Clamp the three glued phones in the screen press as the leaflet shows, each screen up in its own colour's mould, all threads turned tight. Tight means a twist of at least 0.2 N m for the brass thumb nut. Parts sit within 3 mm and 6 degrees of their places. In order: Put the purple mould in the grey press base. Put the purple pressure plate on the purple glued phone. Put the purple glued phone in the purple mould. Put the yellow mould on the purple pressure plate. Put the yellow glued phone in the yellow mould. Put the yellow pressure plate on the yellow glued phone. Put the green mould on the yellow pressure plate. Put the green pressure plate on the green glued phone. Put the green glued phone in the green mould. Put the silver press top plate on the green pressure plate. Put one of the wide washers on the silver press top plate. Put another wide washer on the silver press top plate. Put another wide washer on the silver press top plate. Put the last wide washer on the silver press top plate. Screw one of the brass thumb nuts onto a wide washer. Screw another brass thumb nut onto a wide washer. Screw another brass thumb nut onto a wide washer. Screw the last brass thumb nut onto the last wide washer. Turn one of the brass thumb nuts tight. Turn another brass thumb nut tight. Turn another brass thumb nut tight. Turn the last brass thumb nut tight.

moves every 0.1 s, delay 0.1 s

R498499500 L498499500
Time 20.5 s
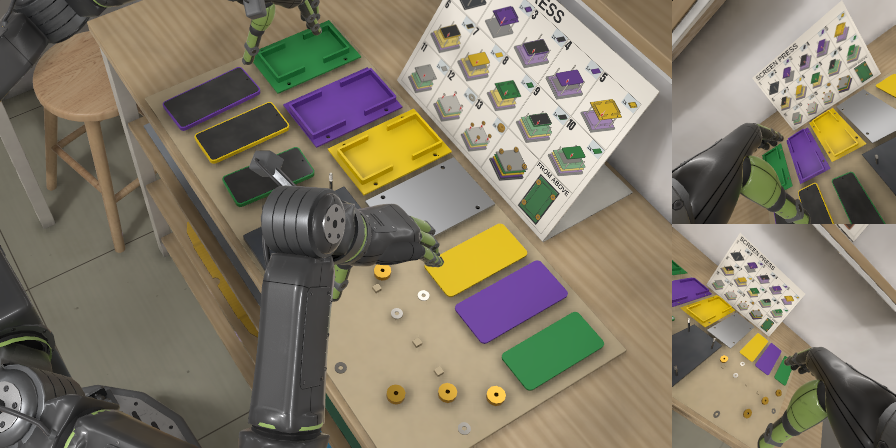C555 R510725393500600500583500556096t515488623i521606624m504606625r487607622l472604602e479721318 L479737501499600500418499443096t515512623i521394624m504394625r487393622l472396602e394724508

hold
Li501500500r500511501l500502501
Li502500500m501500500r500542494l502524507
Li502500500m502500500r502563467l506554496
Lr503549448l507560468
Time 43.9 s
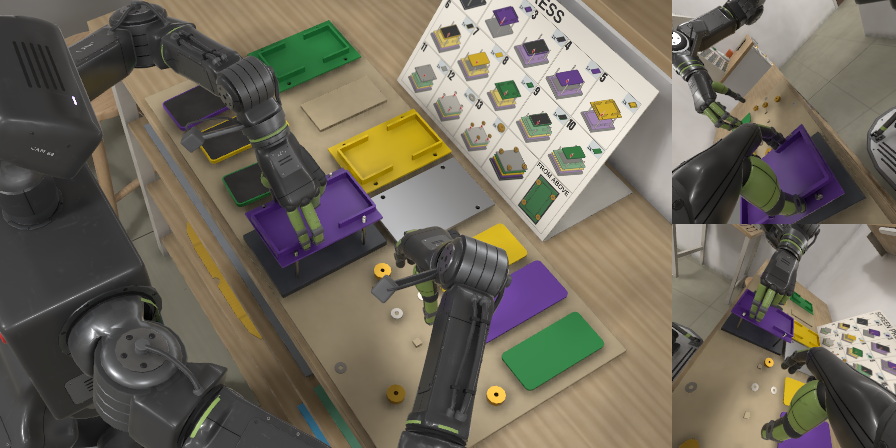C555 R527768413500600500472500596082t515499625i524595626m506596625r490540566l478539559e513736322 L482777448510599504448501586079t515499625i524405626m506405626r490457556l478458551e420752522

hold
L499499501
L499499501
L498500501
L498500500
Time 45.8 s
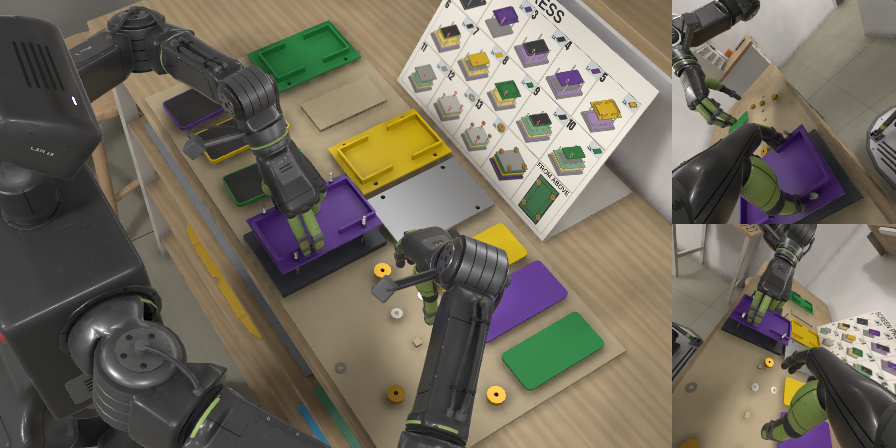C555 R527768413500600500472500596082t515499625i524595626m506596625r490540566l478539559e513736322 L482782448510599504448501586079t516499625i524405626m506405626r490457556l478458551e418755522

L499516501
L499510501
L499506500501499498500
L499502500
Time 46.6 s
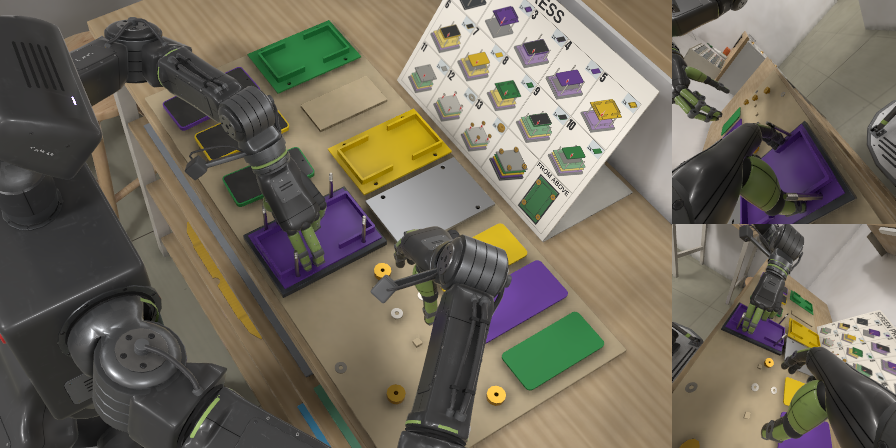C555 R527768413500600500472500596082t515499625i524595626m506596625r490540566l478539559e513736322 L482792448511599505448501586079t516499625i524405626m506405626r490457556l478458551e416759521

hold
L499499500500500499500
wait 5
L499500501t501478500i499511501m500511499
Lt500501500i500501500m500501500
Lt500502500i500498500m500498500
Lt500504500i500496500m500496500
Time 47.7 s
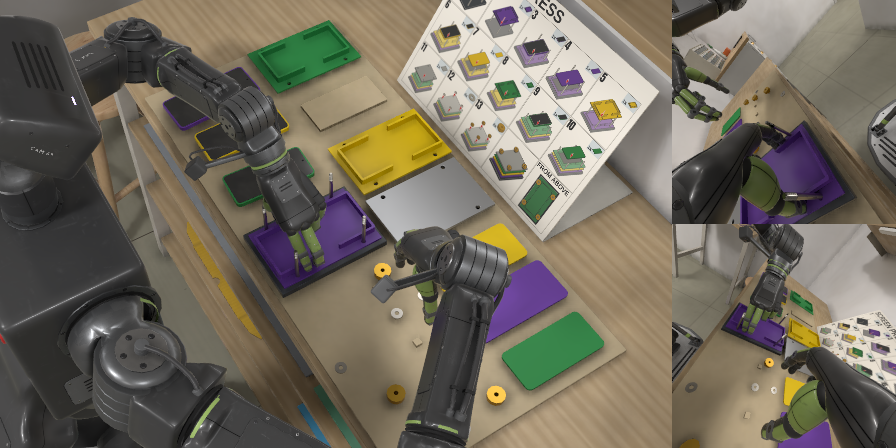C555 R527768413500600500472500596082t515499625i524595626m506596625r490540566l478539559e513736322 L482792448512599506448501586082t516501625i524404626m506404626r490457556l478458551e415759521

Lt500504500i500497501m500495500r500501502l500501501
Lt500505500i500496500m500496500r500500504l501503503
Lr500501504l500501504
Lt500501500r500503504l500501503
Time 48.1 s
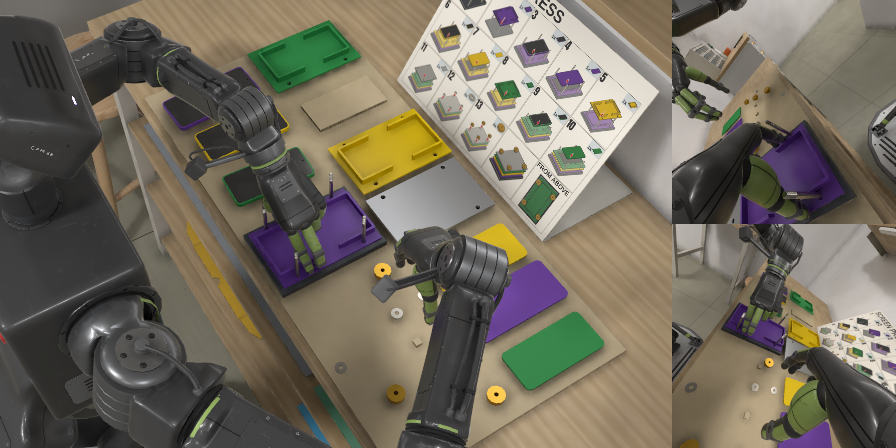C555 R527768413500600500472500596082t515499625i524595626m506596625r490540566l478539559e513736322 L482792449512599505448502586093t516507625i524400626m507399626r490458559l478460553e415759521

R503500501 L499494500r500502506l501501506
R510501503500498499500 L498485500t500496501m500502500
R519504506500496498500 L499473499t500492502i500499500m500504500r500499501l501500501
R529506509501494498500 L499461500t500489502i500501500m500505500r500500497l501500497
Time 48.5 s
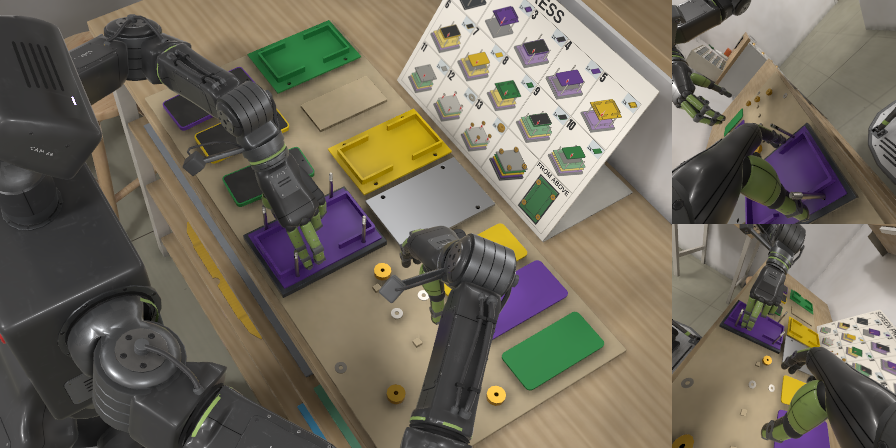C555 R529769413501600500471501596082t515499625i524595626m506596625r490540566l478539559e513736323 L482789448512599505448502586092t516507625i524401626m507399626r490460565l479461559e416758521

R536508511501493497500 L496457506t499504499i500498499m500498500r500500501l500500501
R539509512501492496500e511503529 L491459515500500501500l500500502
R540509512501492496500e510502531 L485472527r500500502
R540508512502492496500e510500534 L480491538499499502500t500503499r500500501
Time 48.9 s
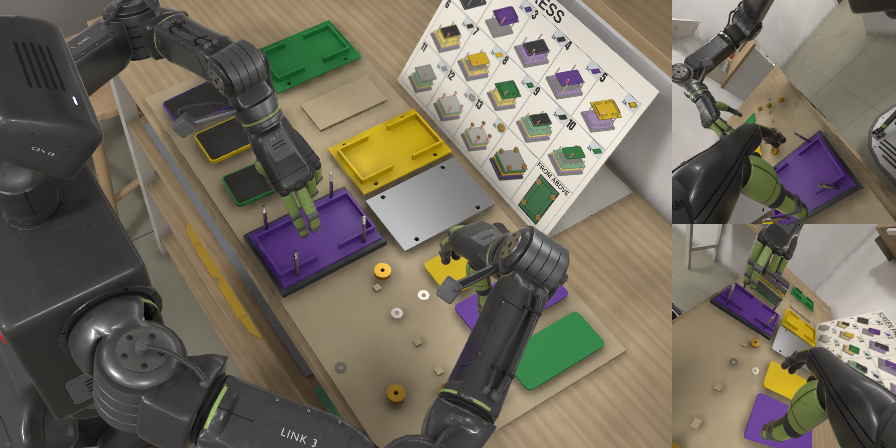C555 R548773418505600502460501592082t515499625i524595626m506596625r490540566l478539559e518738334 L480770453512599506448501586092t515506625i524399626m507399626r490460566l479461559e418749524

R538510511502492496500 L478504544
R535512510501493496500 L477508545499499502500
R524515507501495497500 L478508544499500502500
R511516503 L478508545499500502500
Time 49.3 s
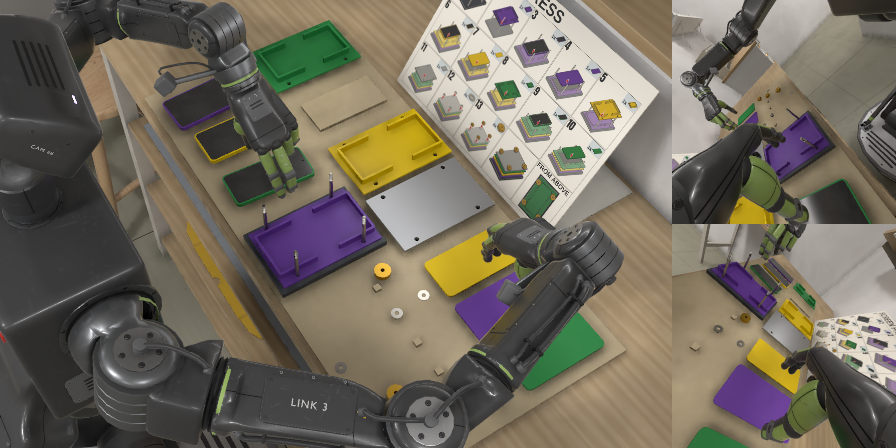C555 R564779423509600505450500586082t515499625i524595626m506596625r490540566l478539559e521739350 L470772472509600504447501585094t515508624i524399625m507399626r490460566l479461559e399747530

R503512500 L478508544499499502500
R500504499 L478508544500499502500e460487501
L478508544500500502500
L479508544499499502500
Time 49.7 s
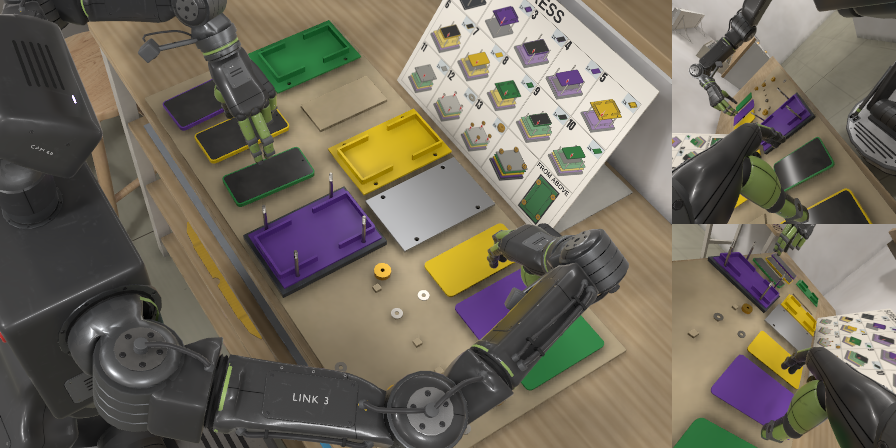C555 R566783423510599505449500586082t515499625i524595626m506596625r490540566l478539559e521740353 L461776492506600503446501584094t515508624i524399625m507399626r490460566l479461559e379743532

L479508544499499502500
L479508544500500502500
L478508544500500502500
L478508544499499502500
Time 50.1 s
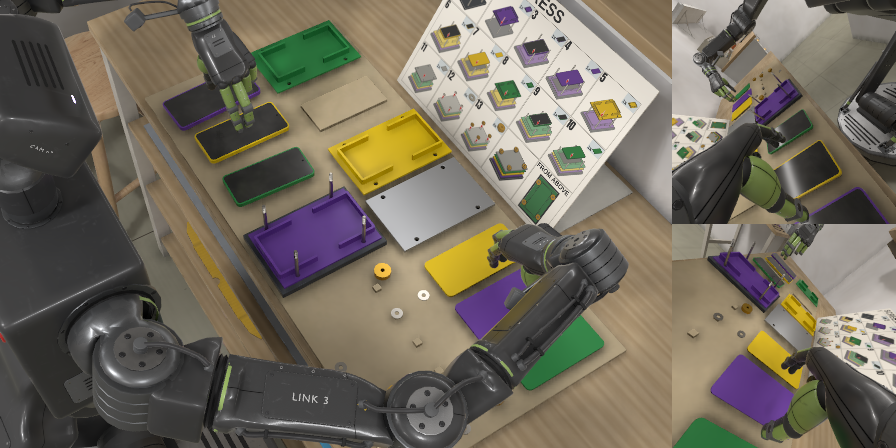C555 R566783423510599505449501586082t515499625i524595626m506596625r490540566l478539559e521740353 L453779509504600502446501584094t515508624i524399625m507399626r490460566l479461559e366739530

L480503540499499502500
L483495534500500502500
L488496523
L495506509
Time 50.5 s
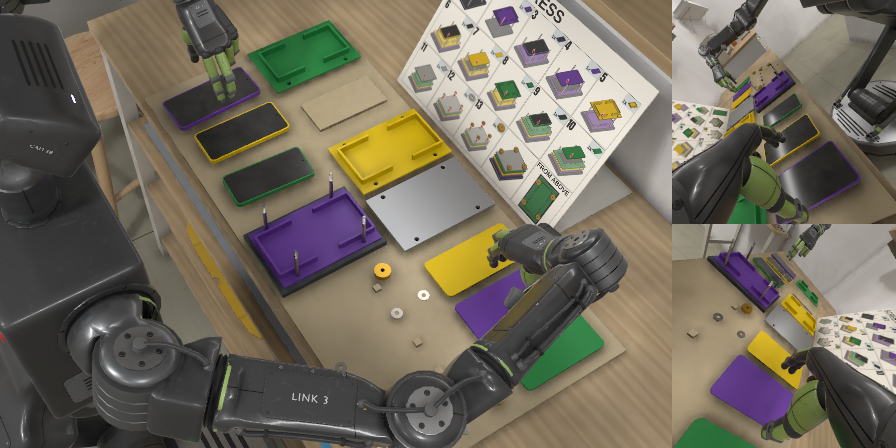C555 R566783423510599505449501586082t515499625i524595626m506596625r490540566l478539559e521740353 L443781529502600500445501583094t515508624i524399625m507399626r490460566l479461559e362736529

L499510501
hold
hold
hold
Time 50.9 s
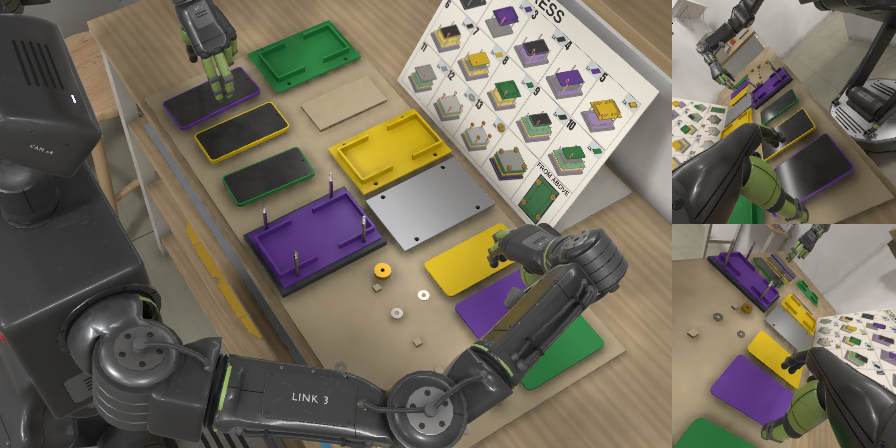C555 R566783423510599505449501586082t515499625i524595626m506596625r490540566l478539559e521740353 L443784530501600500445500584094t515508624i524399625m507399626r490460566l479461559e362737529

L499499499500499500500
hold
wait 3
L500499498
R500499499 L501498497
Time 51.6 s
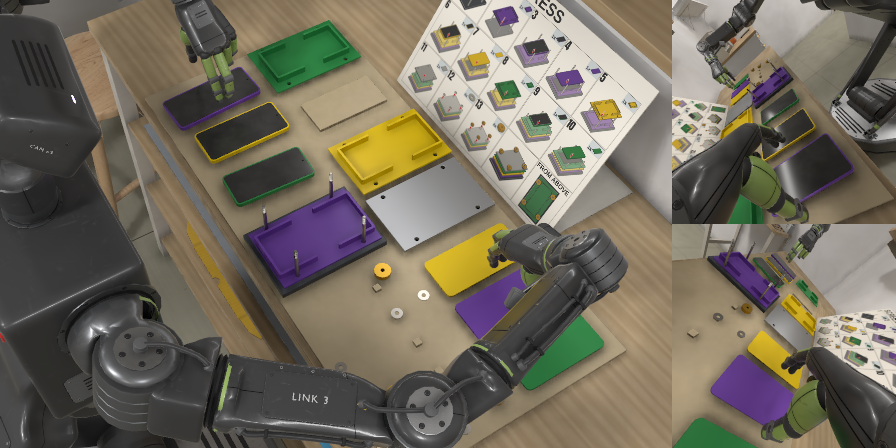C555 R566783423510599505449501586082t515499625i524595626m506596625r490540566l478539559e521740353 L442784530501600500444500583094t515508624i524399625m507399626r490460566l479461559e361737529

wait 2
L499499499
hold
R499500498 L499500499t500496500i500503500m500503500
R499507498 L499507499t500492502i500503501r500500499
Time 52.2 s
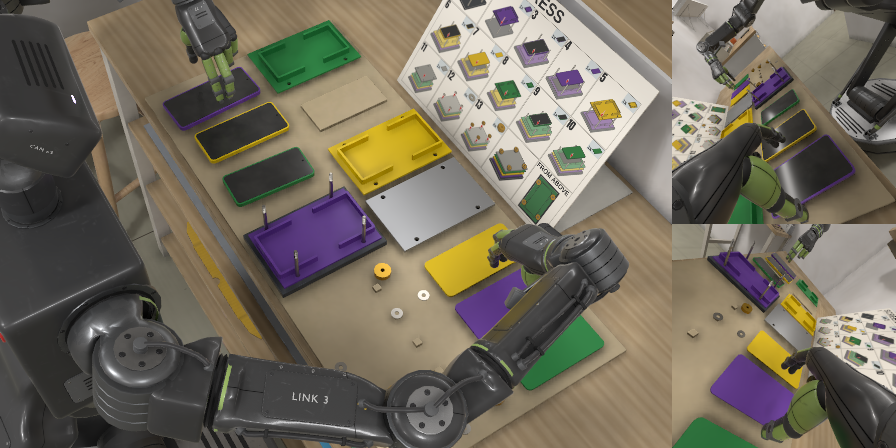C555 R566783423510599505449501586082t515499625i524595626m506596625r490540566l478539559e521740353 L443784530501600500444500583094t515508624i524399625m507399626r490460566l479461559e361737529

R499515498 L499515499500501501500t500498500i500502500r500499500
R499521498 L500520499t500492501i500504501m500503500r500500499
R499522498 L500522499t500502499i500501499m500501500r500500501
R499518499 L499518499t500496501i500501500m500504500r500500499
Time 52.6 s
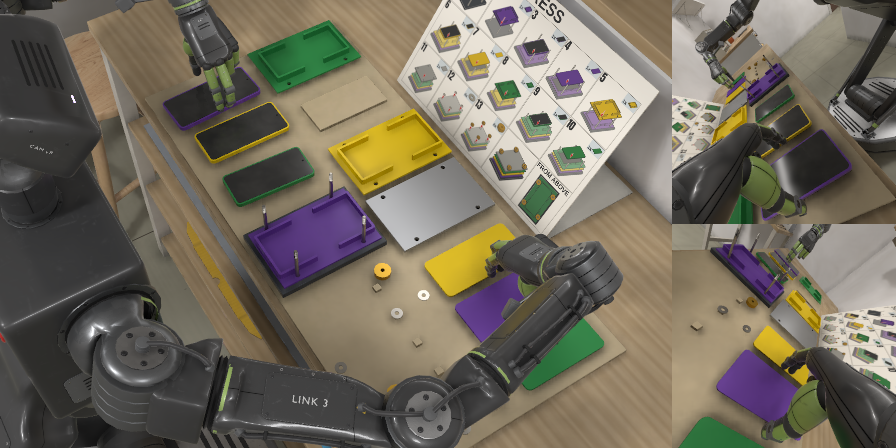C555 R566791423510599505449501586082t515499625i524595626m506596625r490540566l478539559e521743353 L443791530500600500445500584082t515500625i523404626m506403626r490460566l479461559e362738529

R499513499 L499512498t500504499i500498499m500499500r500500501
L499506499
R499501499 L500501499t500504499
L500499499
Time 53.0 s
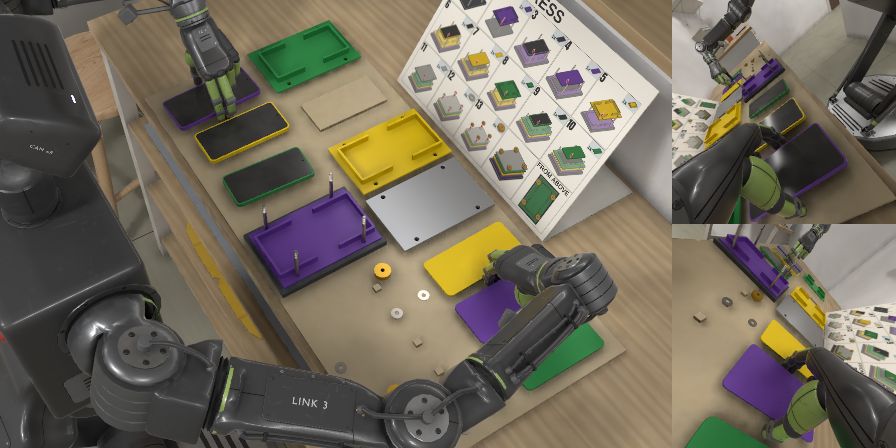C555 R565795423510599505449500586082t515499625i524595626m506596625r490540566l478539559e520746353 L442796530500600500445500584086t515503625i523402625m506403626r490460566l479461559e362740529

hold
Rt500504500i500496500m500495500 Lt500494500i500507500m500505500
Rt500509500 Lt500488500i500513500m500512500
Rt500504500i500495500m500495500 Lt500492500i500507500m500507500
Rt500497499i500495500m500499500 Lt500492501i500503501r500500498
